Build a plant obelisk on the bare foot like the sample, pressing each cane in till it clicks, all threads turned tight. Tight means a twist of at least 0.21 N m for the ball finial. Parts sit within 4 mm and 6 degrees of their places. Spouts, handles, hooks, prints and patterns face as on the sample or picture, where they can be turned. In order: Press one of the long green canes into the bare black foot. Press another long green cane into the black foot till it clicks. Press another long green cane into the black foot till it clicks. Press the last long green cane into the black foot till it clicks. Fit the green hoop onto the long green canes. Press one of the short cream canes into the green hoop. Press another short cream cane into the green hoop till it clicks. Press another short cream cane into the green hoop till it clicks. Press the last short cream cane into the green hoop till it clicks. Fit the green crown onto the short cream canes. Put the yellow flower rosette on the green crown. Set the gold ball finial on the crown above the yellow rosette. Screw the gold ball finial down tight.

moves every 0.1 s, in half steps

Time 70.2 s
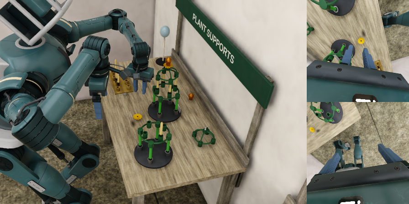C539 R466674457500600500497500400110e437635390 L496723547502600501408501538029e468669614

L459520599500494500500
L457524599
L459524599500496502500e411498567
L459526599500494502500
L459526599500494502500
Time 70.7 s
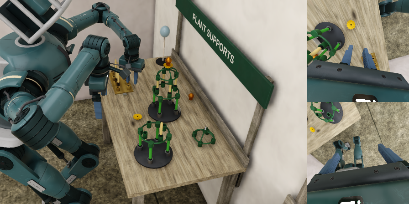C539 R466674458500600500497500400110e437634390 L486730573501600501406501534029e446670633

L459526599500494502500
L461524598500494500500
L460526597500494500500
L460528597500494502500
L460528597500494502500
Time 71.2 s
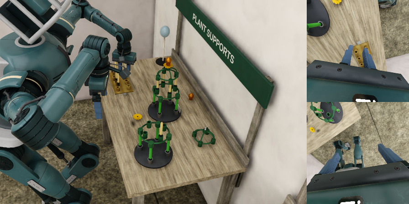C539 R466674458500600500497500400110e437634390 L476737599500600500404500529029e419669643

L460530597
L460532595500496500500
L463534590500494500500
L470534573500494500500
L479530551
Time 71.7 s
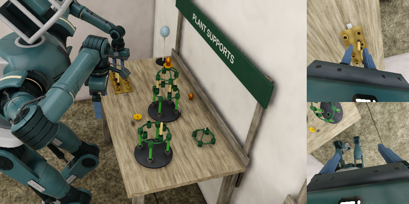C539 R466674458500600500497500400110e437634390 L467745621500600500403501525029e400665644

L489518526
hold
hold
L500500498
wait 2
L502528499
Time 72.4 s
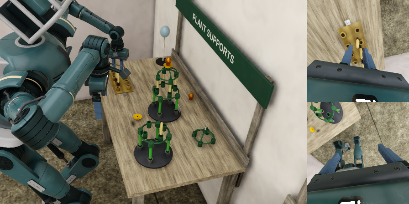C539 R466674458500600500497500400110e437634390 L466746623500600500403500525029e399664644

L504556499500498500489
L502566500
L500556502500500500500
L500534502
hold
